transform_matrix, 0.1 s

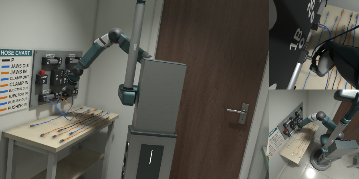R 313 570 138, -28 69 -67, 61 -41 -67, 0, tips 15 37 105, 18 57 108, 7 45 63. Base. Camera -1550 428 602, 97 -19 -18, -17 -97 15
matrix: 0.743 0.611 -0.275 0.313 0.596 -0.415 0.687 0.570 0.305 -0.675 -0.672 0.138; gripper: 0.000; thumb: 0.015 0.037 0.105; index: 0.018 0.057 0.108; middle: 0.007 0.045 0.063
base: 0.000 0.000 0.000

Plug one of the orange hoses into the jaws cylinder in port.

matrix: 0.738 0.617 -0.274 0.314 0.597 -0.408 0.691 0.576 0.314 -0.673 -0.669 0.139; thumb: 0.020 0.052 0.097; index: 0.022 0.040 0.097; middle: 0.007 0.044 0.063
